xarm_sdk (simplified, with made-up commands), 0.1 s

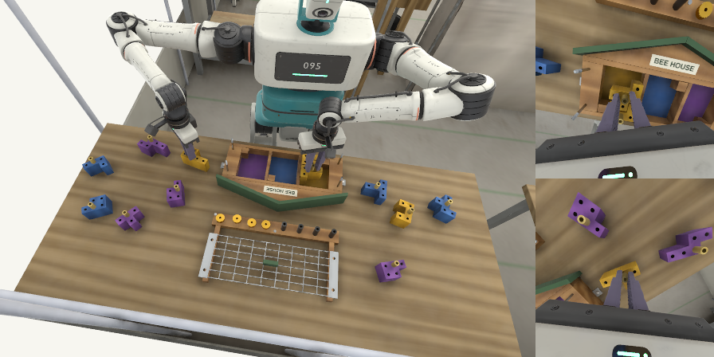R 273 -372 64, 0 0 -100, -77 -63 0, 13. L 307 42 76, 0 0 -100, 24 -97 0, 23. Base. Camera 826 -118 878, -50 1 -87, -4 100 4
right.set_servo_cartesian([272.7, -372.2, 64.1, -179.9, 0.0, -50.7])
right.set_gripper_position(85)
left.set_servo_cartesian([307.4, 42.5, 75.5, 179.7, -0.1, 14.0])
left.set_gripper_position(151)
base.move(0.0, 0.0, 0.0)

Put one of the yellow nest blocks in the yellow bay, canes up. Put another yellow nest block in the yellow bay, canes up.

right.set_servo_cartesian([272.7, -372.3, 64.2, -179.9, 0.0, -50.7])
right.set_gripper_position(0)
left.set_servo_cartesian([307.3, 42.5, 75.3, 179.6, -0.1, 14.0])
left.set_gripper_position(184)
base.move(-0.1, 0.0, 0.0)
